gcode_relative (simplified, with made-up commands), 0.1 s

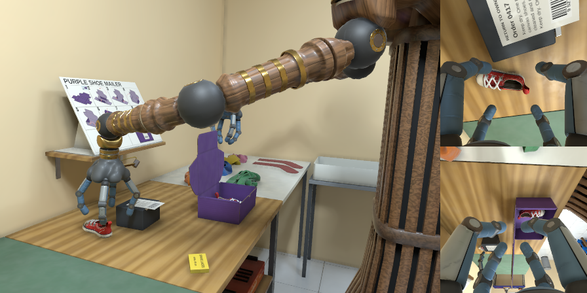R 625 -194 271, -2 37 -93, -73 63 26, 46, tips 0 -33 179, 33 0 179, 0 32 179, -32 0 179. L 803 372 84, 7 -1 -100, -86 -51 -5, 118, tips 0 69 179, 68 0 179, 0 -69 179, -68 0 179. Base. Camera 80 1184 471, 37 -91 -16, -92 -38 3

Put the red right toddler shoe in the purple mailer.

T1 G91 G1 X0.0 Y0.0 Z0.0 A0.0 B0.0 C0.0 S45.4
T2 G91 G1 X9.4 Y-0.5 Z-9.7 A0.0 B0.0 C0.0 S117.4
